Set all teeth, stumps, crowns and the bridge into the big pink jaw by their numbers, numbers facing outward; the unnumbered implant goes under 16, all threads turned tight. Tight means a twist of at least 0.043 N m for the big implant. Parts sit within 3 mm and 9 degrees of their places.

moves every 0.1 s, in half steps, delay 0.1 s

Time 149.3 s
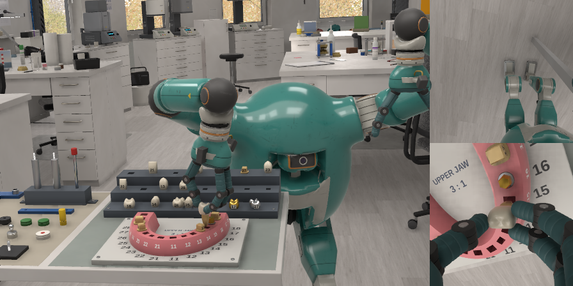C513 R489606561485598510583518447018t500481646i512517647m488514646e467558621 L606578596500600500400500496126t500575645i512426647m488426647e657554638

R502536501
R500526500
R500514500501500498500
hold
hold
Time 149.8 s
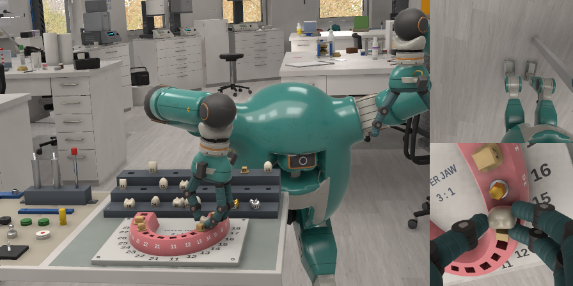C513 R489612561486598510583517446018t500481646i512517647m488514646e465561621 L606578596500600500400500496126t500575645i512426647m488426647e657554638

R500500500t500503499
R500498500t500501500i500498500m500499500
R500496500t500499500i500501500m500501500
R500494500t500498500i500502500m500502500
R501484503t500497500i500503500m500504500
R501470512t500497500i500503500e497478510
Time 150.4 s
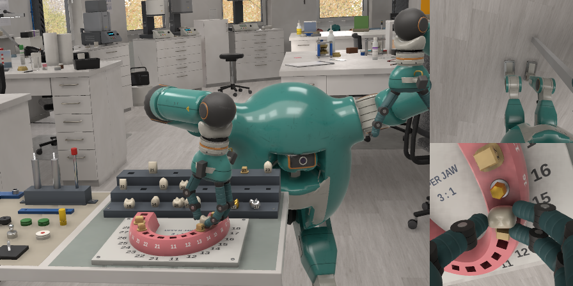C513 R489611561486598511583518447021t500479646i512519647m488515646e465560621 L606578596500600500400500496126t500575645i512426647m488426647e657554638

R504456545t500499500m500505500
R509448581500504500500
R510458606498526499500
R510474617499550497500e430474559
R511486624499564497500m500501500e432478564
